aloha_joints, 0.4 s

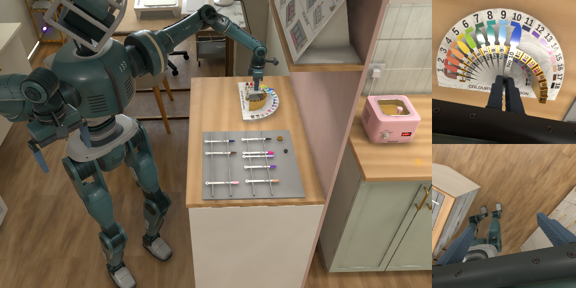R joints -15 132 41 98 -46 100 -147, 375 -300 506, 0 0 -100, 0 -100 0, 110. L joints 25 100 -77 62 129 -52 -10, 180 738 93, -1 0 -100, 65 -76 -1, 7. Torso joints 489. Base. Camera 1137 -554 1191, -51 53 -68, 73 68 -1
[0.433, 1.740, -1.352, 1.077, 2.258, -0.908, -0.175, 0.06, -0.270, 2.305, 0.716, 1.718, -0.810, 1.742, -2.558, 1.00, 0.489, 0.000, 0.000, 0.000]

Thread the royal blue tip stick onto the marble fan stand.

[0.427, 1.696, -1.373, 1.041, 2.274, -0.882, -0.190, 0.00, -0.270, 2.305, 0.716, 1.718, -0.810, 1.742, -2.558, 1.00, 0.489, 0.000, 0.000, 0.000]
